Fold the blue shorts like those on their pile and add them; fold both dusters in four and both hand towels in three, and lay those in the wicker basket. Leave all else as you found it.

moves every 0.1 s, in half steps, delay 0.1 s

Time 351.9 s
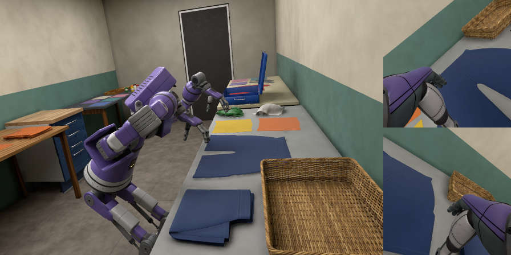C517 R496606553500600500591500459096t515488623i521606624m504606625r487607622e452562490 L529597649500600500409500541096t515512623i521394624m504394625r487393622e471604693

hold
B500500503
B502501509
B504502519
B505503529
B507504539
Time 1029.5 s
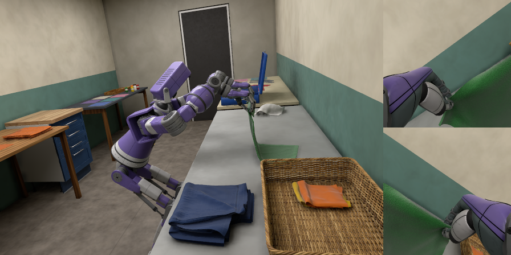C517 R566586586537593496591463482002t514541623i519558626m503558626r488551622e472583550 L577586641536593492409537518000t517458623i521444626m504447625r488451621e521577719

R534500493 L534500493 B484499500
R534502493 L534500493e500494487 B484500500
R533500495 L531500494 B484500500
R531500494 L530498496 B484499501
R528498495 L528500495 B484499501
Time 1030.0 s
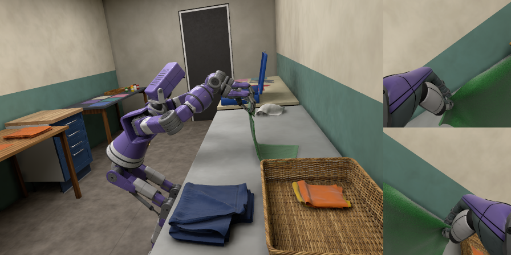C517 R566586586537593496591463482002t514541623i519558626m503558626r488551622e468583556 L577585641536593492409537518000t517458623i521444626m504447625r488451621e513576717

R529502494 L529502494 B485499500
R528500495 L528500495 B486500500
R526500496 L526498496 B487500500
R526502496 L526500496 B487499500
R522500495 L524500496 B488499500
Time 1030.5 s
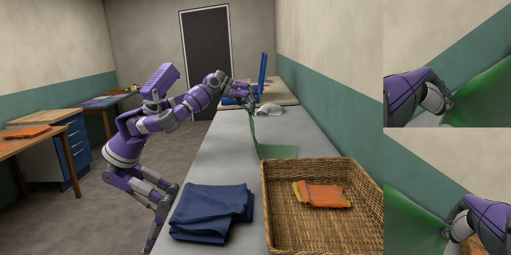C517 R566585586537593496591463482002t514541623i519558626m503558626r488551622e465582561 L577585642537593492409537518000t517458623i521444626m504447625r488451621e506577714

R520498496 L520498494 B489499500
R521500497 L521500497 B490500500
R519500498 L519500498 B491500500
R517500497 L517500497 B491500500
R514500498 L514500498 B492500500
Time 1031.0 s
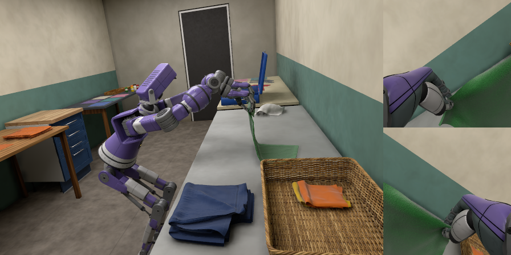C517 R566586586537593496591463482002t514541623i519558626m503558626r488551622e463582565 L577585641537593492409537518000t517458623i521444626m504447625r488451621e500577710

R512500497 L512500497 B493500500
R512500499 L512500499 B494499500
R510500498 L509502500 B496499500
R507500499 L507502499 B497500500
R504500500 L504500500 B498500500
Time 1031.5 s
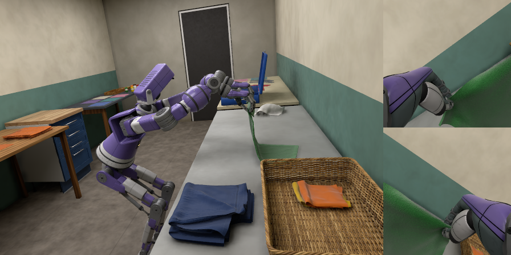C517 R566585586537593496591463482002t514541623i519558626m503558626r488551622e461582568 L577585641537593492409537518000t517458623i521444626m504447625r488451621e497577708

R504500502 L504500502
B499500500
L501500498
hold
hold
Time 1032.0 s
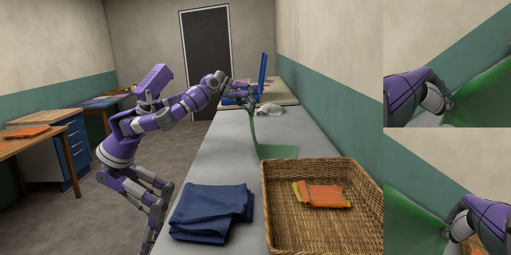C517 R566586586537593496591462482002t514541623i519558626m503558626r488551622e461582569 L577586641537593492409538518000t517458623i521444626m504447625r488451621e496577708

hold
hold
hold
hold
hold
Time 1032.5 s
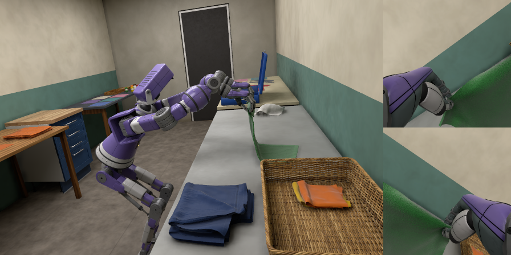C517 R566585586538593496591462482002t514541623i519558626m503558626r488551622e461582569 L577585642537593492409538518000t517458623i521444626m504447625r488451621e496577708

hold
hold
hold
R497502501 L497502501
R495506502 L495506502
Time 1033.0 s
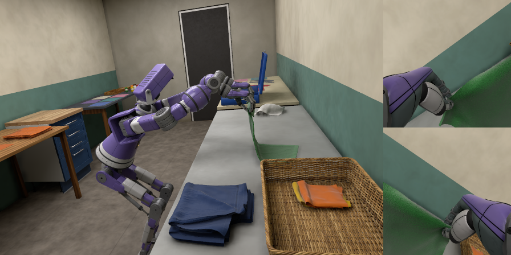C517 R566585586538593496591462482002t514541623i519558626m503558626r488551622e461582569 L577585642537593492409538518000t517458623i521444626m504447625r488451621e496577708

R488510501 L490510502
R483514503 L483516503
R479520503501500503500 L478522505501500503500
R473524505 L473524505
R472528505 L473526505
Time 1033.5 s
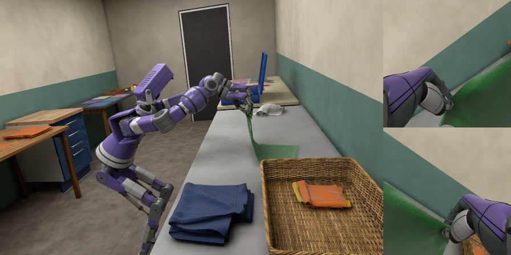C517 R562589587537593496591463482002t514541623i519558626m503558626r488551622e459584566 L573589642536593493409537518000t517458623i521444626m504447625r488451621e497579711

R471528506 L471528506501500503500
R471528506501500503500 L471528506
R471528506 L471528506
R471528506501500503500 L472528505
R471530506501500503500 L471528506501500503500
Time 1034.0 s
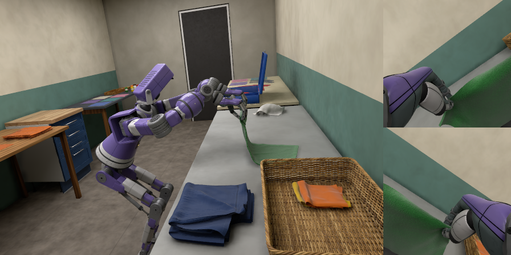C517 R555596588536593496591464482002t514541623i519558626m503558626r488551622e453588560 L566596644535593493409536518000t517458623i521444626m504447625r488451621e497583718

R472528505 L472528505e499508522
R472528505501500503500 L471528506500500504500e498508523
R472528505 L471528506e499508517
R471528506501500503500 L471526506
R470530508 L471530506
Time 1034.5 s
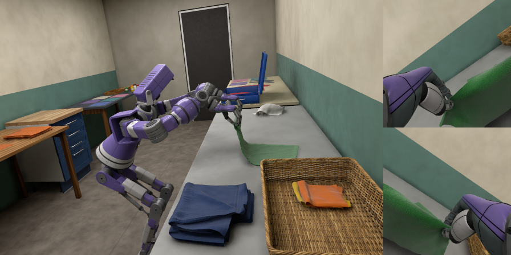C517 R547604590535594497592465481002t514541623i519558626m503558626r488551622e448591555 L558604645533594493408534518000t517458623i521444626m504447625r488451621e497586723

R471532506500500504500 L472534505501500503500
R472528505 L472530505
R472528505 L471528506501502503500
R471528506501500503500 L471528506
R473528507 L473530507501500503500
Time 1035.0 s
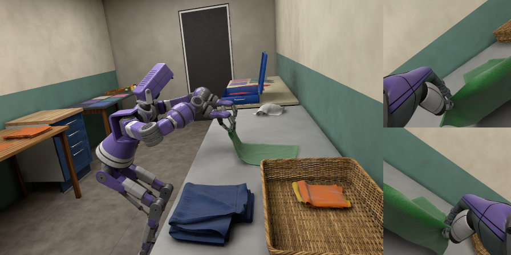C517 R539611591533594497593467481002t514541623i519558626m503558626r488551622e443594551 L550611647532594493408533519000t517458623i521444626m504447625r488451621e497590728

R473530507 L472530505501500503500
R472530505499500502500 L473528505501500503500
R471530506501500503500 L471530506501500503500e499508513
R471530506500500504500 L473528507501500503500e499508513
R473528505500500504500 L473528505500500504500e498508508
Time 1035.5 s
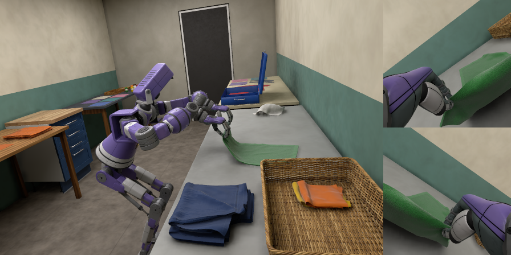C517 R531619593532595497593469481002t514541623i519558626m503558626r488551622e438597548 L543619648531595494407531519000t517458623i521444626m504447625r488451621e497594731

R473526505500500504500 L473528505502500505500
R473530505502500505500 L473530505502500505500
R473532507502500505500 L473532507502500505500
R473530505500500504500 L473530507500500504500
R473530505500500504500 L472530505500500504500
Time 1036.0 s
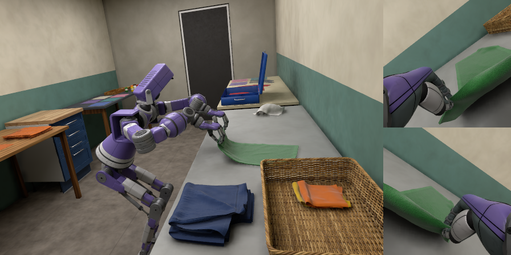C517 R524627595528596498594472481002t514541623i519558626m503558626r488551622e435600546 L535627650527596495406528519000t517458623i521444626m504447625r488451621e496597733

R473530505502500505500 L473530505502500505500
R473530505502500505500 L473530505502500505500
R473528505500500504500 L473528505500500504500
R471530506500500504500 L471530506500500504500
R471530506502500505500 L473530507502500505500e498508504
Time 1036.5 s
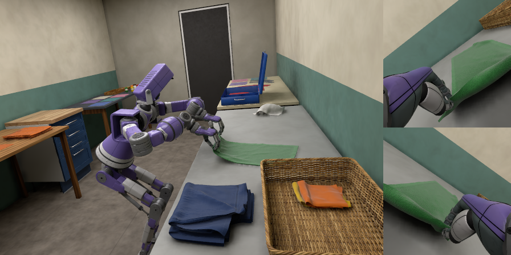C517 R517635596524597499595476481002t514541623i519558626m503558626r488551622e431602545 L528635651523597495405524520000t517458623i521444626m504447625r488451621e496601734

R473528505501500507500 L473528505501500507500e499506502
R473528505501500507500 L473528505503500508500
R475526506501500507500 L473528505503500508500
R478522505501500507500 L476524504502500505500
R480518504502500505500e494496499 L481518502500500504500
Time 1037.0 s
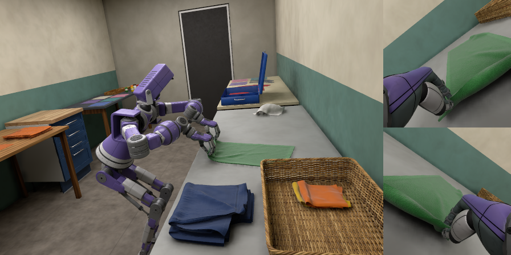C517 R509642598519598500596482480002t514541623i519558626m503558626r488551622e428604544 L520642653518598497404518520000t517458623i521444626m504447625r488451621e495604735

R486514502 L488512503
R493508501 L493508501501500503500
R497504501499500502500 L497504501
hold
hold
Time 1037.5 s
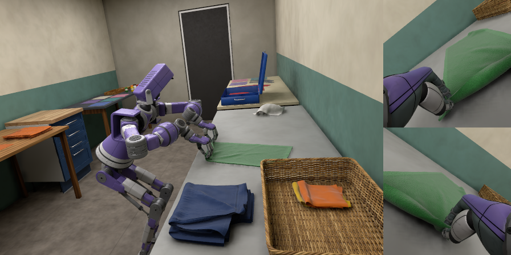C517 R506646598516599500597484480002t514541623i519558626m503558626r488551622e426604543 L517646653515599497403515520000t517458623i521444626m504447625r488451621e495605735

hold
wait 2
R499500502t504520491i501485494m501492496 Lt500487495i499511496
R497500501501500503500t503510496i501491497m501496498r500504500 L498500499499500502500t499495498i499506498m500500499r500496500
Rt501498500i501499499m501500499r500508500 Lt498504500i500499499m500495500r500492500
R498500499501500503500t501494501i501501500m500501500 Lt498506501i500498500m500495501r500492500
